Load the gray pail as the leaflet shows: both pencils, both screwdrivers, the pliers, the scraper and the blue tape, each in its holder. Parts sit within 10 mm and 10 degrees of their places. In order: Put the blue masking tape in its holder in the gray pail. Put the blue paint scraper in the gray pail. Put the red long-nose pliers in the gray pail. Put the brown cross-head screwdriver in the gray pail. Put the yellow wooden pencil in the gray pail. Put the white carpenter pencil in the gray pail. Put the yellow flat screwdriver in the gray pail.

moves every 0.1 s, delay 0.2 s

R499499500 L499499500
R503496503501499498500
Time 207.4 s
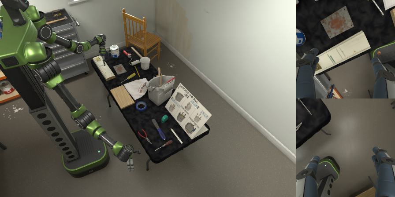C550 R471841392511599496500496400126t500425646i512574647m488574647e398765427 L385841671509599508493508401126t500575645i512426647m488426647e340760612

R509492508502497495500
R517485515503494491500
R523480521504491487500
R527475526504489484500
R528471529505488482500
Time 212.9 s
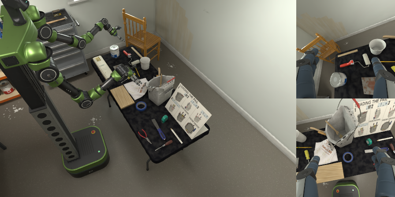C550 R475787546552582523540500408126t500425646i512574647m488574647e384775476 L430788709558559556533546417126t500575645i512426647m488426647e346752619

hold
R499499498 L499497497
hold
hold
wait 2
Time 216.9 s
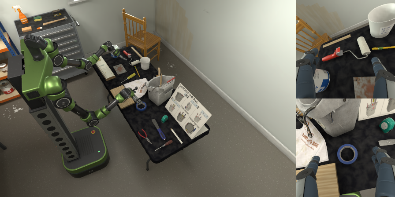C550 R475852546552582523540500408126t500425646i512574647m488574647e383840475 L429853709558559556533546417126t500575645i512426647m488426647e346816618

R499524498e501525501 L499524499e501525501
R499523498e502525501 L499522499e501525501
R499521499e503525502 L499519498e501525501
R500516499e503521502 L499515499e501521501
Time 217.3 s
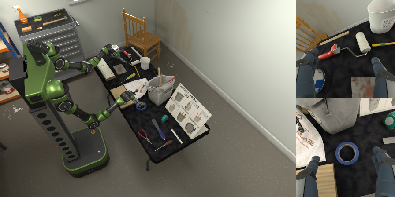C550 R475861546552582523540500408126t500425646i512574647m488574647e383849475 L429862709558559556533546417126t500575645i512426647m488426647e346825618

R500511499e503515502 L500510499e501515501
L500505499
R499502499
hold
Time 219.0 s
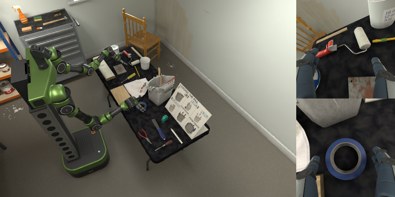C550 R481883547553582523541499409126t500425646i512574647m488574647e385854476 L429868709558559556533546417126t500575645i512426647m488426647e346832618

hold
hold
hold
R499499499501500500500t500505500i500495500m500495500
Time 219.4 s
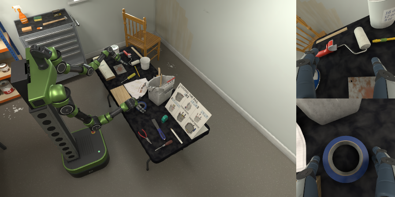C550 R481885548553582523541499409126t500425646i512574647m488574647e385854476 L429868709558559556533546417126t500575645i512426647m488426647e346832618

R499499499501501500500
hold
Rt500504500i500496500m500496500
Rt500504500i500496500m500496500
Rt500504500i500496500m500496500
Rt500504500i500496500m500496500
Rt500504500i500496500m500496500
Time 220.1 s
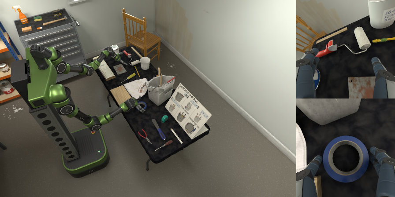C550 R481885548553582523540500408113t500434646i512564647m488564647e385855476 L429868709558559556533546417126t500575645i512426647m488426647e346832618

Rt500504500i500496500m500496500
Rt500504500i500496500m500496500
Rt500504500i500496500m500496500
Rt500501500i500496500m500496500
Rt500498500i500501500m500501500
Rt500504500i500498500m500498500
Rt500510501i500495501m500495501
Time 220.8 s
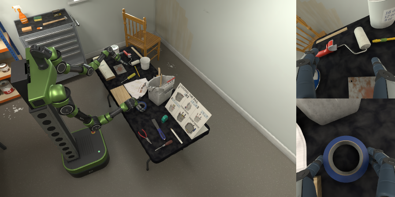C550 R481885548553582523540500408104t500438646i512559647m488559647e385855476 L429868709558559556533546417126t500575645i512426647m488426647e346832618

R500498499t500513501i500491501m500491501
R500494499m500491501
R500489499t500511501i500489501m500489501
R500483499
R499479499
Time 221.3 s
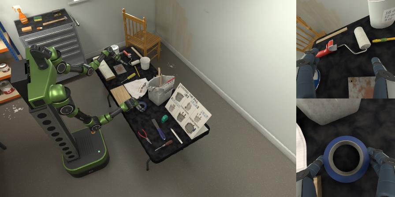C550 R481885548553582523540500408100t500442646i512559647m488559647e385854476 L429868709558559556533546417126t500575645i512426647m488426647e346832618

R499473499
R499470499
R499472499
R499478498
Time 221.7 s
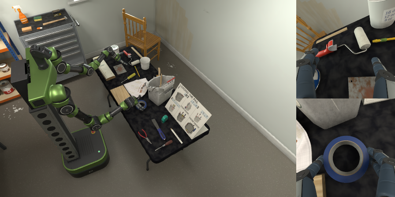C550 R481877548553582523540500408100t500441646i512558647m488558647e386854477 L429868709558559556533546417126t500575645i512426647m488426647e346832618

R500486498
hold
hold
hold
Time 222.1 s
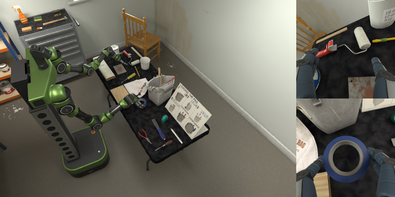C550 R481870547553582523540500408100t500441646i512558647m488558647e388853478 L429868709558559556533546417126t500575645i512426647m488426647e346832618

hold
hold
R499499500
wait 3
R502498495497499500500 L505491492500502497500
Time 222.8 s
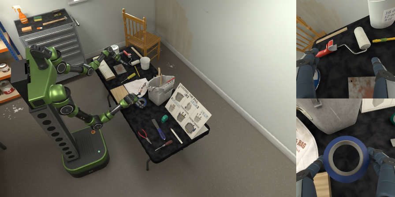C550 R481870548553582523540500408100t500441646i512558647m488558647e388853478 L429868709558559556533546417126t500575645i512426647m488426647e346832618

R505496489493498499500 L512484484500504494500
R511493481487498498500 L521476474499507492500
R517490474484499497500 L527472466499509491500
R526483466482501496500 L532468460499510490500
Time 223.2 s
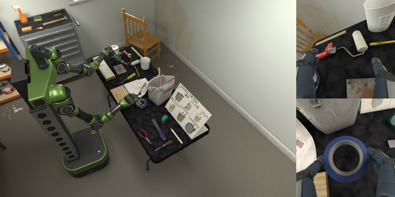C550 R482869545553583518542493409100t500441646i512558647m488558647e390852478 L433864705563556553532544416126t500575645i512426647m488426647e346833617

R533478461483504495500 L534467456499511489500
R538473459485506494500 L535467453498512489500
R540471459487508493500 L534467452498513490500
R541468461490509493500 L533466451498513491500
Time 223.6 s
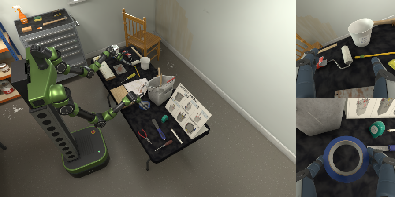C550 R493863532558581500538473412100t500441646i512558647m488558647e397848481 L445853691575549544526539412126t500575645i512426647m488426647e349835613

R541466462492509492500 L532465451499512491500
R540464464493509491500 L531465451498512491500
R539463465494509491500 L530464450498511491500
R539461466495509491500 L528463451497511491500
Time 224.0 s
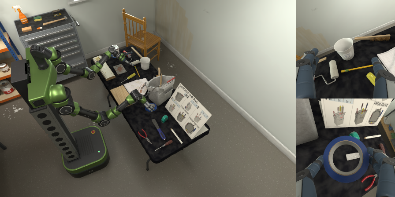C550 R508852519564575485526460412100t500441646i512558647m488558647e406843481 L457841674586541531517535408126t500575645i512426647m488426647e352836609

R538459467496509491500 L526462450497511491500
R537457467496508490500 L525461451497511491500
R535456468496508490500 L524461451497511491500
R534454469496508490500 L523459451496510491500
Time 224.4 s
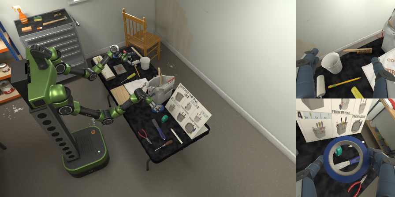C550 R522838508570567474512453412100t500441646i512558647m488558647e415836481 L467829657593533519508531405126t500575645i512426647m488426647e356835606

R533453470496508490500 L523459451496510491500
R531451470496507490500 L522458452495510492500
R530450471497507490500 L522458452494510492500
R529449471497506490500 L522457453494509492500
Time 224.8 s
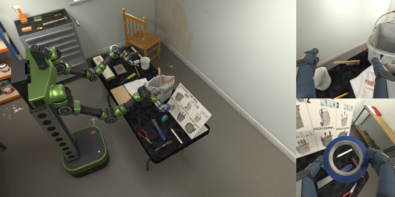C550 R534822497574557464498449414100t500441646i512558647m488558647e423829480 L476815640597524506500526403126t500575645i512426647m488426647e361834603

R528448472497506490500 L523457453493509492500
R526447473496506490500 L524457454493508492500
R525446473496506491500 L525457454492508493500
R524446474496505491500 L526459455492508493500
